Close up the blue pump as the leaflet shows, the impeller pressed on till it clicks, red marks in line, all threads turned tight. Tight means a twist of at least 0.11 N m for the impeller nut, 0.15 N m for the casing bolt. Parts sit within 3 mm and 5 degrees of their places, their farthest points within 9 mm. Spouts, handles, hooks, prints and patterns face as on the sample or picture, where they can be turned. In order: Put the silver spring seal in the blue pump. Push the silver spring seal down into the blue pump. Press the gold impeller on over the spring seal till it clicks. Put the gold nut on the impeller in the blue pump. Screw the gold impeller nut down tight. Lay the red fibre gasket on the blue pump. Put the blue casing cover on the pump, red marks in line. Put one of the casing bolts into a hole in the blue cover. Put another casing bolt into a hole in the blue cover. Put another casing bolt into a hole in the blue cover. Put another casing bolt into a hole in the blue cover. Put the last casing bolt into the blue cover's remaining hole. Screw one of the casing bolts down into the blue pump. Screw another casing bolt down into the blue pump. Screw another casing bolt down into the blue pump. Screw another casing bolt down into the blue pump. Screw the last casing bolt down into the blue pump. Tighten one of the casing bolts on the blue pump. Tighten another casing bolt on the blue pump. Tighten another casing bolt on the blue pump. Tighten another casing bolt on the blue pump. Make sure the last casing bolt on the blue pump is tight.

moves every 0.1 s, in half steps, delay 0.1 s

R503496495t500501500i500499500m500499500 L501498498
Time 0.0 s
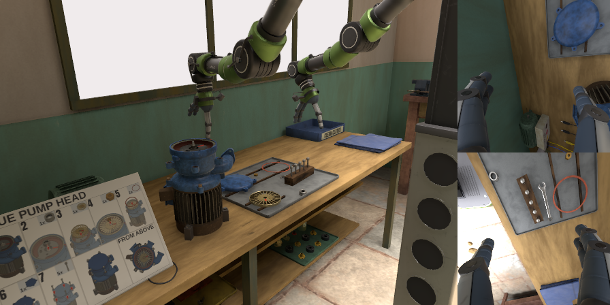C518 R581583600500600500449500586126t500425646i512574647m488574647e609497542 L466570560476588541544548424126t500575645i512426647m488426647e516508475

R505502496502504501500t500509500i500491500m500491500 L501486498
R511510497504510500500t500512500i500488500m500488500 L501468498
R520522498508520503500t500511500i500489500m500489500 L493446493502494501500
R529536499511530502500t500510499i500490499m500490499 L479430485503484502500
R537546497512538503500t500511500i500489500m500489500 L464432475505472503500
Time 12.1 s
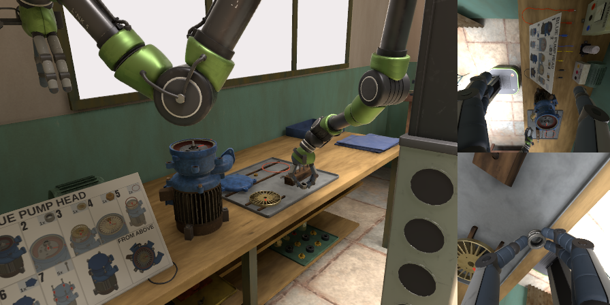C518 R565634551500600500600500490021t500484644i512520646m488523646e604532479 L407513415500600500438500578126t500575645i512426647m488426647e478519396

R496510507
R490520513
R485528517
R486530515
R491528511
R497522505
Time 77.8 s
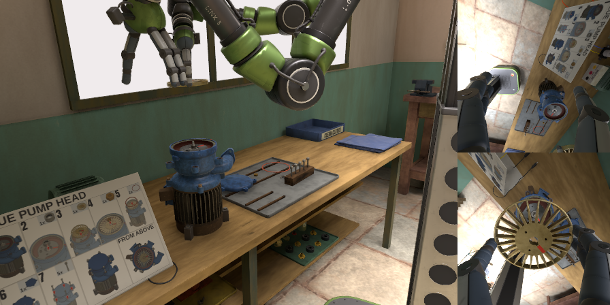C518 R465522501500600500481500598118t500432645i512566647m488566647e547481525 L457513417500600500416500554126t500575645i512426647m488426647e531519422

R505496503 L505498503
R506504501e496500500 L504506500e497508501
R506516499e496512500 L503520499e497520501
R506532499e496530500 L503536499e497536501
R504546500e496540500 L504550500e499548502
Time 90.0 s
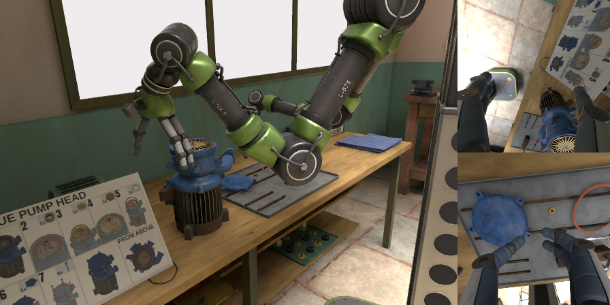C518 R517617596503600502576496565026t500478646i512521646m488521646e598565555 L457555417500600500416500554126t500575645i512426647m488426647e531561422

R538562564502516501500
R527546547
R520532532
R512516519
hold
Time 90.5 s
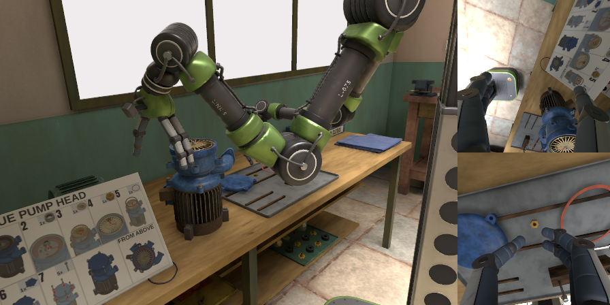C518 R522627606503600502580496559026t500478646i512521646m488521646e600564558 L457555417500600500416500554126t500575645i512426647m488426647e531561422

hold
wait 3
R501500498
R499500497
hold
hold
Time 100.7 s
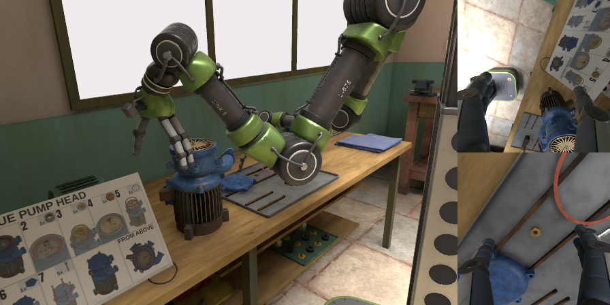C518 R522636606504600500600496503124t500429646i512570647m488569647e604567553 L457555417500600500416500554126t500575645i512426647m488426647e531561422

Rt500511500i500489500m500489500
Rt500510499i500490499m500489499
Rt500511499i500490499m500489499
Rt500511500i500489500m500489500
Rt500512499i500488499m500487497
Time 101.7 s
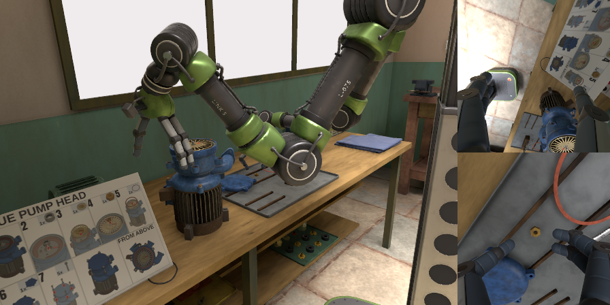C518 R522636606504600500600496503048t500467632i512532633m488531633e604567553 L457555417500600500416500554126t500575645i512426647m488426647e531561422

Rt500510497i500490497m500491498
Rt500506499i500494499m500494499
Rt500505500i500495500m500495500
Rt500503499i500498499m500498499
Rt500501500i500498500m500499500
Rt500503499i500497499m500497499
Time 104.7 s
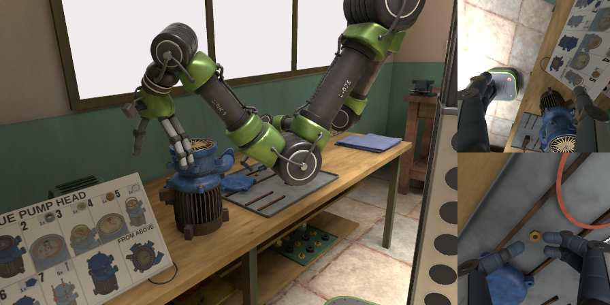C518 R523641606503600500600497504026t500478629i512521630m488521630e604567553 L457555417500600500416500554126t500575645i512426647m488426647e531561422

R503512499
R503512499
R503512499
R502512501
R500510500
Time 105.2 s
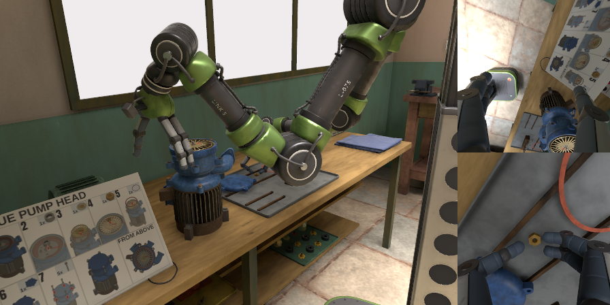C518 R523644606503600500600497504026t500478629i512521630m488521630e604567553 L457555417500600500416500554126t500575645i512426647m488426647e531561422

R500508500
hold
hold
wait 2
R503502499
R503504499
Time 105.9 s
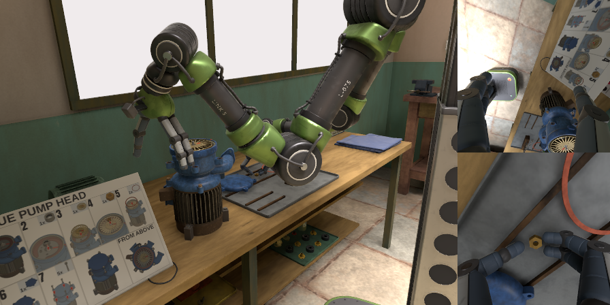C518 R523645606503600500600497504026t500478629i512521630m488521630e603567554 L457555417500600500416500554126t500575645i512426647m488426647e531561422

R504506500
hold
R503504499
R503504499t500499501
R502498501
R503498499
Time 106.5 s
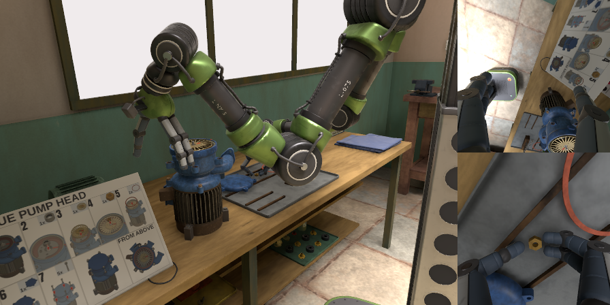C518 R523646606503600500600497504026t500478629i512521630m488521630e603567554 L458555417500600500416500554126t500575645i512426647m488426647e531561422

hold
Rt500499501
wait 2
Rt500502500i500498500m500498500
R503498499t500505500i500496500m500495500
hold
Rt500505500i500496500m500495500
Rt500505500i500496500m500495500
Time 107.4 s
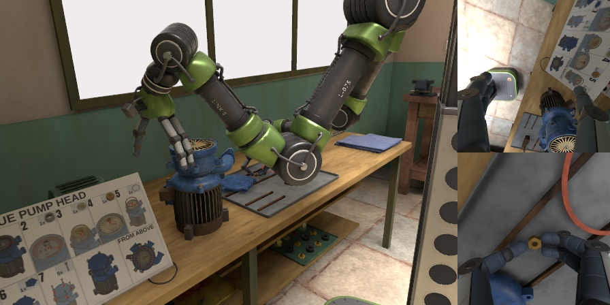C518 R523646606503600500600497504017t500483629i512517630m488516630e604567553 L457555417500600500416500554126t500575645i512426647m488426647e531561422

Rt500505500i500496500m500495500
Rt500505500i500496500m500495500
Rt500499500i500501500m500495500
Ri500501500m500495500
Rt500503498i500498499m500499499
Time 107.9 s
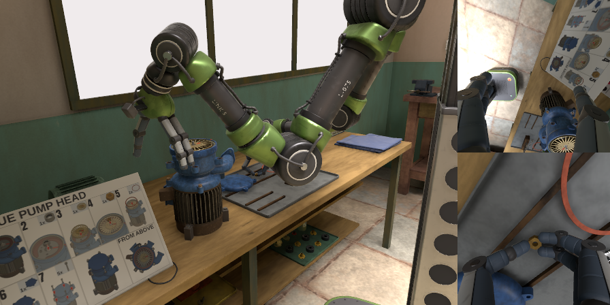C518 R523646606503600500600497504012t500485630i512516631m488511631e604567553 L458555417500600500416500554126t500575645i512426647m488426647e531561422

Rt500506497i500496499m500498498
Ri500497499m500500498
Rt500504499m500499499
R502498501t500503499i500496498m500498499
R502484501t500503499i500495498m500497499
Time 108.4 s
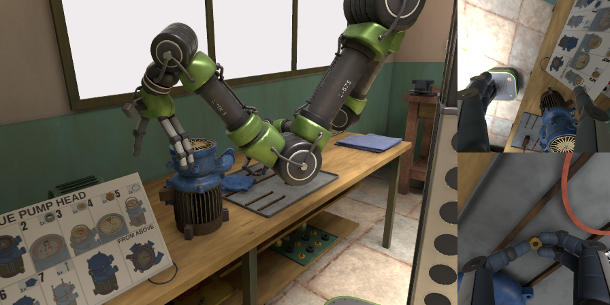C518 R523646606503600500600497504010t500487629i512516631m488512630e603567553 L457555417500600500416500554126t500575645i512426647m488426647e531561422

R502470501
R502464501
R503466499t500503499i500495497
R503476499
hold
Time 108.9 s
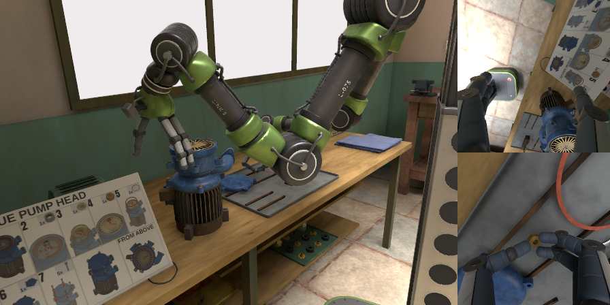C518 R523640606503600500600497504008t500488629i512515631m488510630e605568553 L458555417500600500416500554126t500575645i512426647m488426647e531561422

hold
hold
R501480498
R497460493
R486436473502492501500
R473420448503484499500
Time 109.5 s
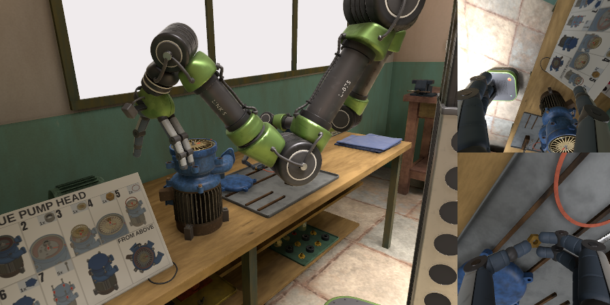C518 R522636606503600500600497504008t500488629i512515631m488510630e605568552 L457555417500600500416500554126t500575645i512426647m488426647e531561422

R463408427506476499500
R456402416506472499500i500494496
R454400412508466498500
R454398412508462498500t500503499i500493496
R453398409508458498500m500498499
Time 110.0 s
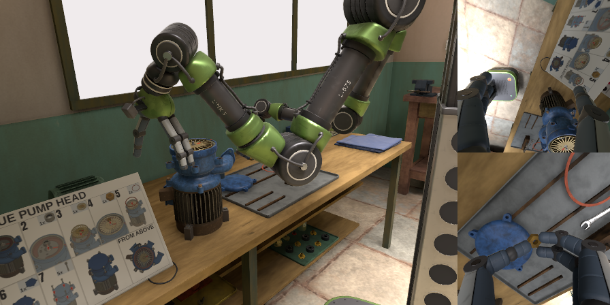C518 R514617591503600505597496522008t500488629i512515631m488510630e603569547 L457555417500600500416500554126t500575645i512426647m488426647e531561422

R455398410509456496500t500504498i500492495
R454398412510454495500
R454400412510454495500
R454402415509454494500
R456406416510454492500
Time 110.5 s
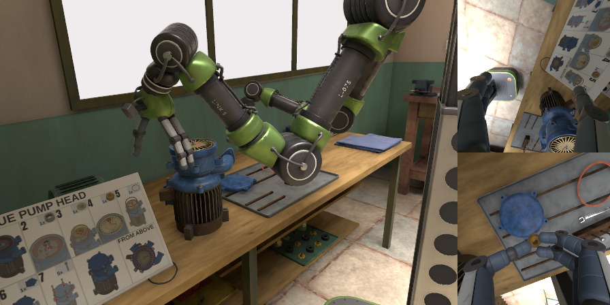C518 R504597573503599514585490551007t500488629i512515631m488510630e594565544 L457555417500600500416500554126t500575645i512426647m488426647e531561422

R458406417510454492500
R458406417511452490500
R458406417511452490500
R456408416511454490500
R451418408510454487500
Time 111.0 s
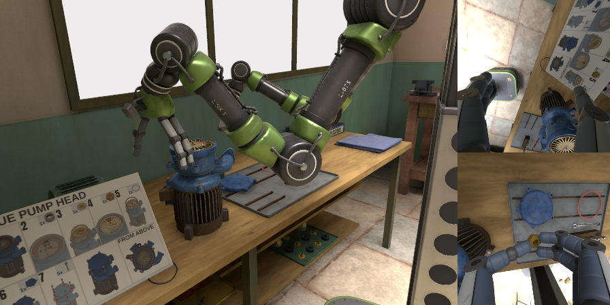C518 R495577555503597523563480575007t500488629i512515631m488510630e579558540 L457555417500600500416500554126t500575645i512426647m488426647e531561422

R446434398510454487500
R441458387510456487500
R439478379510458487500t500503500m500499500
R436490375508460486500
R435496374508462486500
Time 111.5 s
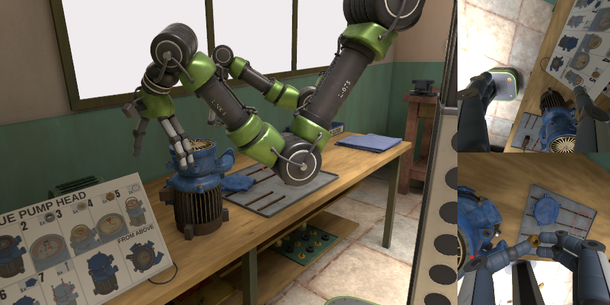C518 R482567533503595532534469589008t500488629i512515631m488510630e563545529 L457555417500600500416500554126t500575645i512426647m488426647e531561422

R435498377507466488500
R439498382506470490500
R447498396504476493500
R456496411503482495500
R469498436501488498500
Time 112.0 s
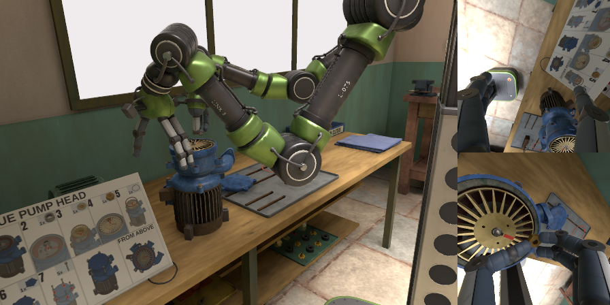C518 R469567509504593537511462592008t500488630i512515631m488510630e552528517 L457555417500600500416500554126t500575645i512426647m488426647e531561422

R481496455
R490498478
hold
R501498498
hold
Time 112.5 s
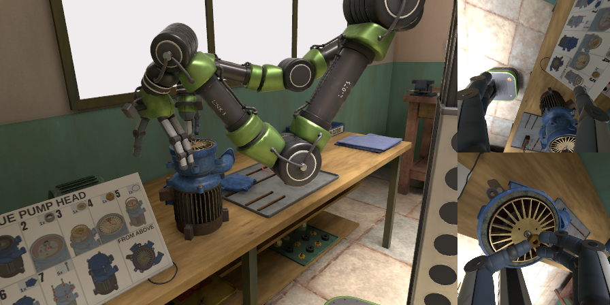C518 R465567502503593538508462592008t500488630i512515631m488510630e549523514 L457555417500600500416500554126t500575645i512426647m488426647e531561422

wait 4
R505498503
hold
hold
hold
R504500500494500499500
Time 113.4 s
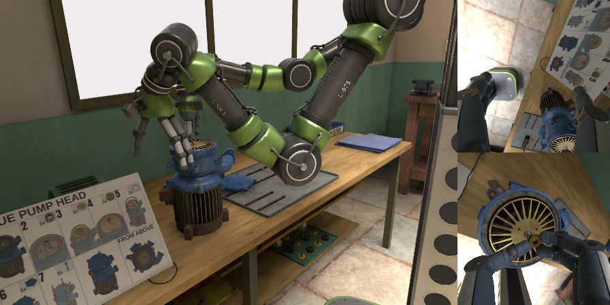C518 R465567502503593538508462592008t500488630i512515631m488510630e549523514 L457555417500600500416500554126t500575645i512426647m488426647e531561422

R506502499489500498500
R504506500489500498500
R504508500
R504510500
R504510500
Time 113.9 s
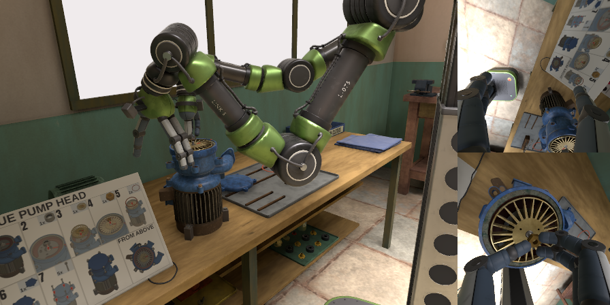C518 R466569502504594533507467594008t500488630i512515631m488510630e549524515 L457555417500600500416500554126t500575645i512426647m488426647e531561422

hold
Rt500504498m500500501
hold
hold
R504500500m500498497
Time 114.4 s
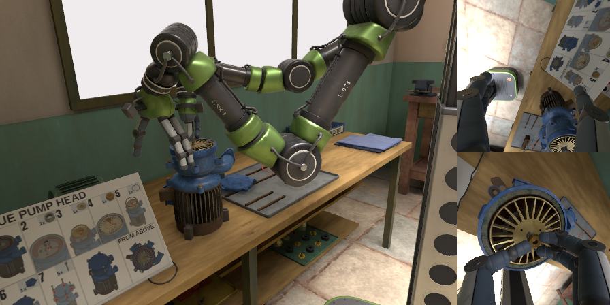C518 R466570502504594533507467594008t500488630i512515631m488510631e549524515 L457555417500600500416500554126t500575645i512426647m488426647e531561422

R504502500
R504504500
R504504500
R504504500t500502499m500498499
R503504502i500494496m500499500
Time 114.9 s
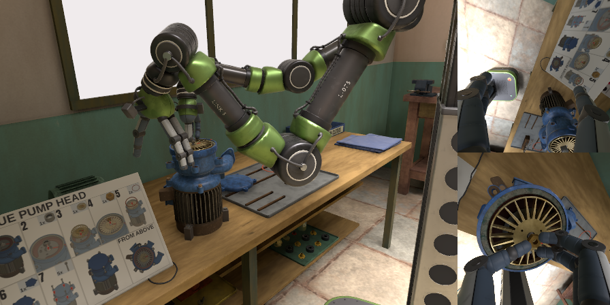C518 R466571502504594533507467594008t500488630i512515631m488510630e550524515 L457555417500600500416500554126t500575645i512426647m488426647e531561422

R503506502
hold
R504504500
hold
hold
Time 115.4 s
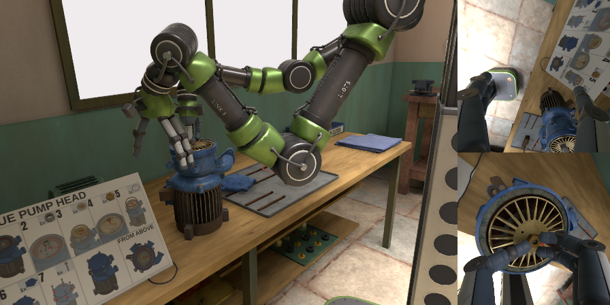C518 R466572502504594533507467594008t500488630i512515631m488510630e550525515 L457555417500600500416500554126t500575645i512426647m488426647e531561422

hold
Rt500502499i500495497
R503500502t500501500i500498499m500499500
Rt500499500i500501500m500501500
Rt500498500i500502500m500502500
Rt500496500i500504500m500504500
R504496500t500495500i500505500m500505500
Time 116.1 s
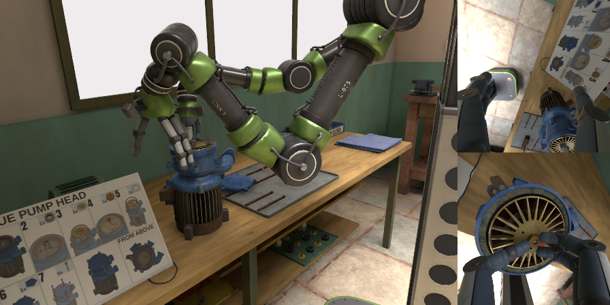C518 R466572502504594533507467594011t500486630i512516631m488511630e550525515 L457555417500600500416500554126t500575645i512426647m488426647e531561422

R504488500497502501500t500487500i500511500m500513500
R504478500496506502500t500489499i500508499m500512500
R502476501491516504500i500505499
R500478500486526508500t500498500i500501500
R497484501482534510500
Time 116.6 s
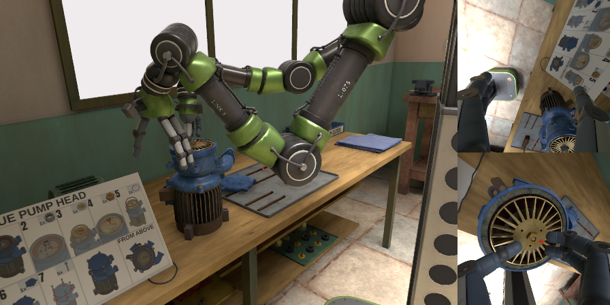C518 R466569502504595530512470595035t500473629i512526630m488524630e550526516 L457555417500600500416500554126t500575645i512426647m488426647e531561422

R497486501479538511500
R496488500478538512500
R497490498478538512500
R498490499478540512500
R498490499478540512500
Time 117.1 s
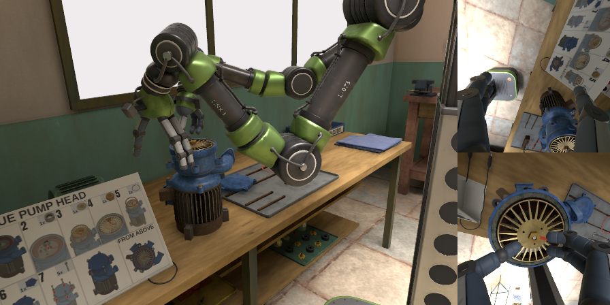C518 R464567501503599515539486591035t500474630i512526631m488525630e554532520 L457555417500600500416500554126t500575645i512426647m488426647e531561422

R498490499477540514500
R498490499477538514500
R498490499478538512500
R498490499479536511500
R498492499482532510500
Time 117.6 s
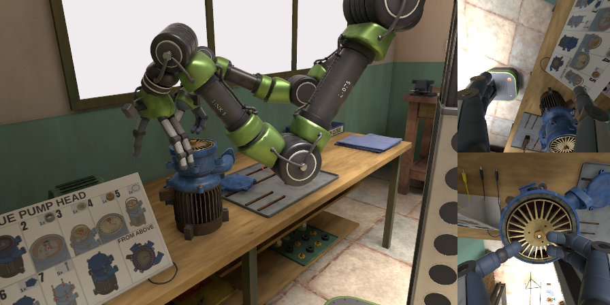C518 R463566500496600499563504577035t500474630i512526631m488525630e559539523 L457555417500600500416500554126t500575645i512426647m488426647e531561422

R498494499485528509500
R500496500489520507500
R500496500492514505500
hold
hold
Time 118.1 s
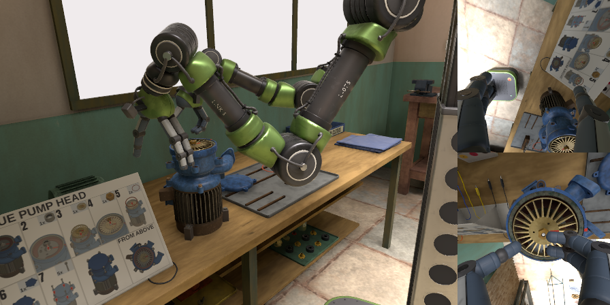C518 R462565500490599491575514565035t500474630i512526631m488525630e562543524 L457555417500600500416500554126t500575645i512426647m488426647e531561422

hold
R504498500
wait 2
Rt500491502i500508502m500509503
Rt500483513i500517513m500517514
Rt500477515i500519514m500519514
Rt500477512i500527512m500527512
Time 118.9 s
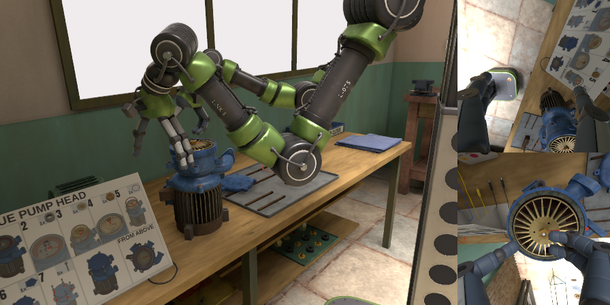C518 R462565500490599491575514565058t500462637i512537639m488537639e562543524 L457555417500600500416500554126t500575645i512426647m488426647e531561422

Rt500476505i500523505m500523505
Rt500474502i500522503m500523503
Rt500481500
Ri500511499m500511499
Ri500506499
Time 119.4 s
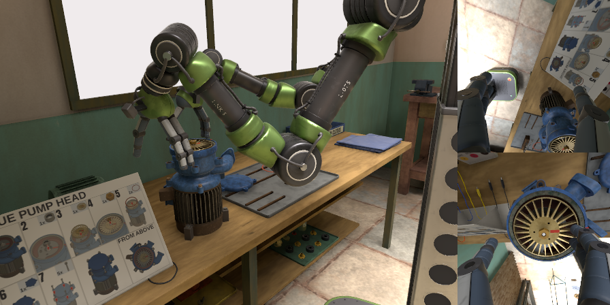C518 R462565500490599491575514565126t500426646i512569648m488569648e562543524 L457555417500600500416500554126t500575645i512426647m488426647e531561422

R498496496
R487494487
R476496478m500501500
R469502471
R472510473
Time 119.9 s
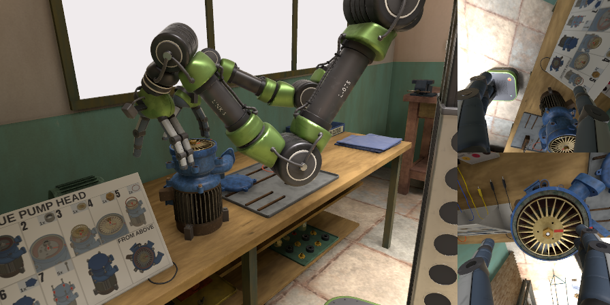C518 R459564497490599491575514565126t500425646i512574646m488574646e559540522 L457555417500600500416500554126t500575645i512426647m488426647e531561422

R483516482
R474516507
R446510542
R447502533
R483498482
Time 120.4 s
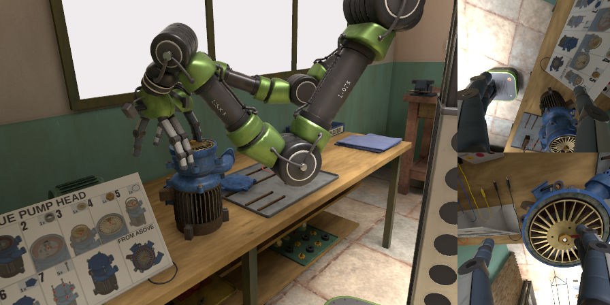C518 R451567498490599491575514565126t500425646i512574646m488574647e553532523 L458555417500600500416500554126t500575645i512426647m488426647e531561422

R539498430
R584498404
R578496435
R533496504m500496502
R471496569
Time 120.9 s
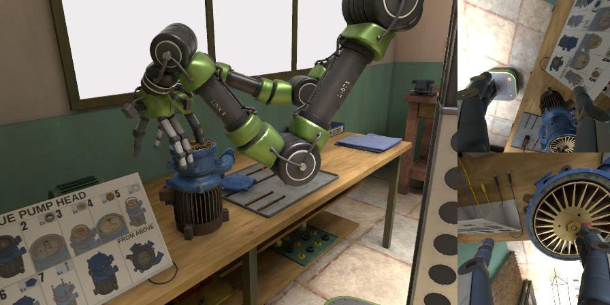C518 R459567487489599491575514565126t500425646i512576646m488575646e560540518 L458555417500600500416500554126t500575645i512426647m488426647e531561422

R424500599
R432500564
R479498492
R540496428
R586496400
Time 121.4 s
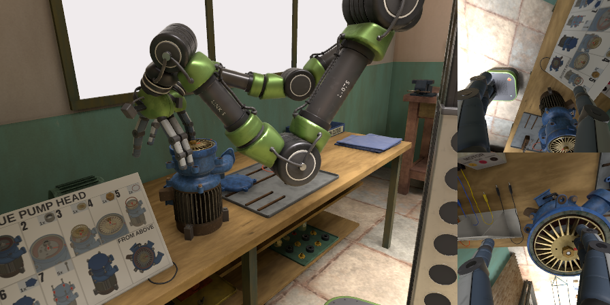C518 R449568497490599490575514564126t500425646i512574646m488574647e554533521 L457555418500600500416500554126t500575645i512426647m488426647e531561422

R578496435m500497501
R532498506m500496501
R470498571m500499500
R424500599
R430500563
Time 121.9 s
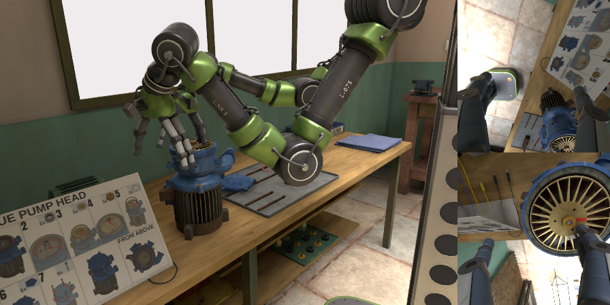C518 R456567493489599491575514565126t500425646i512574646m488574647e556536522 L458555417500600500416500554126t500575645i512426647m488426647e531561422

R479498489
R540496428
R586494400
R578494435
R532498506m500496502
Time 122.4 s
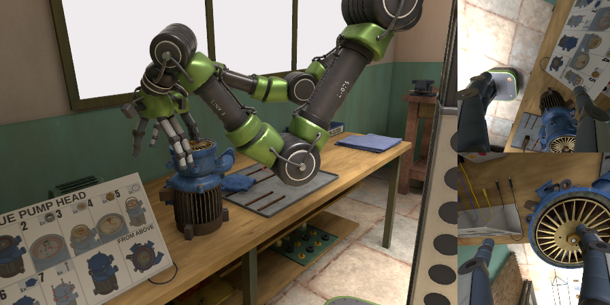C518 R456567489490599491575514565126t500425646i512578645m488576646e559539518 L457555417500600500416500554126t500575645i512426647m488426647e531561422

R471500569
R424502599
R430500563
R478496491
R540496428
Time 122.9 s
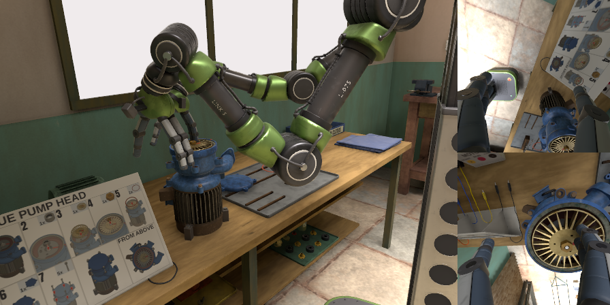C518 R449568499490599491575514565126t500425646i512574646m488574647e553531523 L457555418500600500416500554126t500575645i512426647m488426647e531561422

R586494400
R581496435
R532496506
R471498569
R422500598
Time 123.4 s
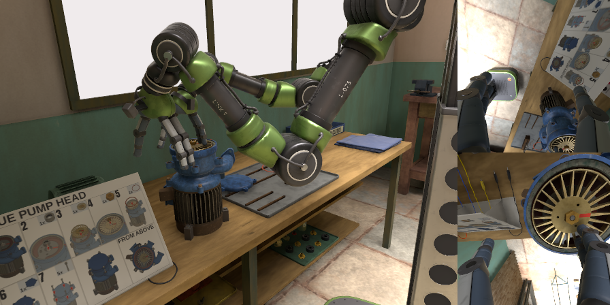C518 R459567489489599491575514565126t500425646i512575646m488574647e559539520 L458554417500600500416500554126t500575645i512426647m488426647e531561422

R430500563
R479498492
R540496428
R586496400
R578496435
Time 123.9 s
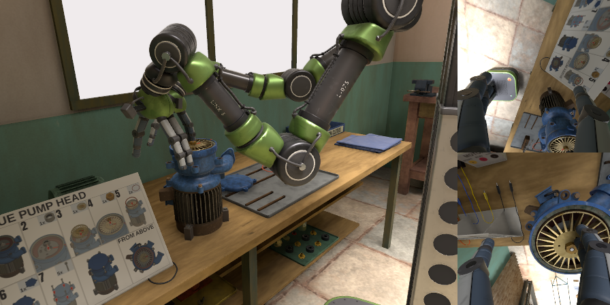C518 R452568493490599491575514565126t500425646i512574646m488579645e556536519 L457555418500600500416500554126t500575645i512426647m488426647e531561422

R532498506
R471498569
R424500599
R432500564
R479498492
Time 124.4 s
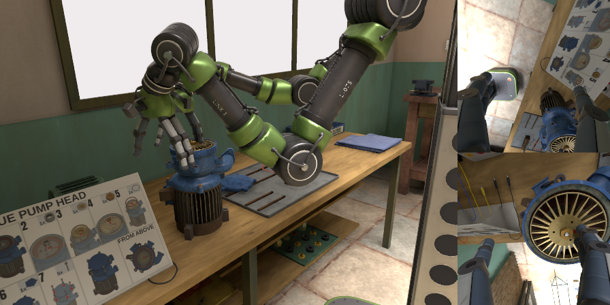C518 R451567497490599491575514565126t500425646i512574646m488574647e553532523 L457555417500600500416500554126t500575645i512426647m488426647e531561422

R540496428
R586494400
R578494435m500497501
R532498506m500496501
R471500569m500499500
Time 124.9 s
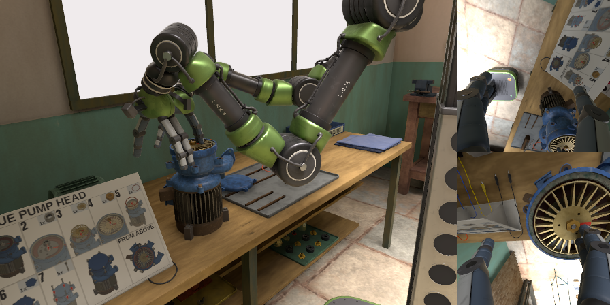C518 R459567487489599491575514565126t500425646i512575646m488574646e560540518 L458554417500600500416500554126t500575645i512426647m488426647e531561422

R424502599
R430500563
R478496491
R540496428
R586494400
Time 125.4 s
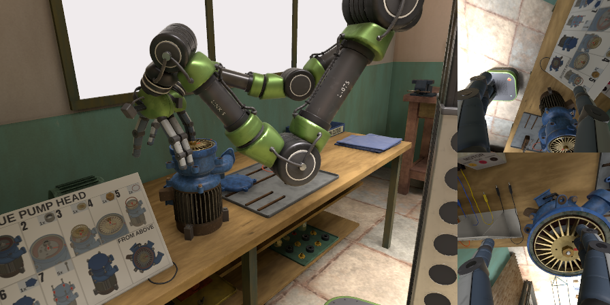C518 R449568497490599490575514564126t500425646i512574646m488574646e554533521 L457555418500600500416500554126t500575645i512426647m488426647e531561422

R579496434
R532496506m500496502
R470500571
R423500601
R430500563
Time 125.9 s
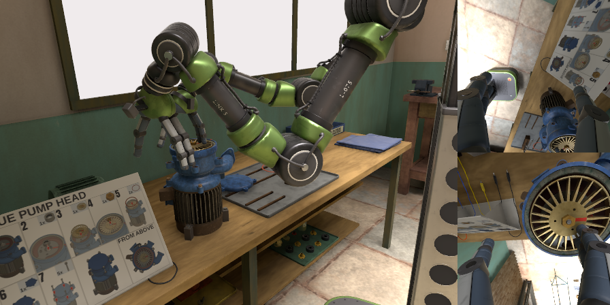C518 R456567493489599491575514565126t500425646i512574646m488574647e556536521 L458555417500600500416500554126t500575645i512426647m488426647e531561422

R479498489
R541496427
R586494400
R578494435
R532498506
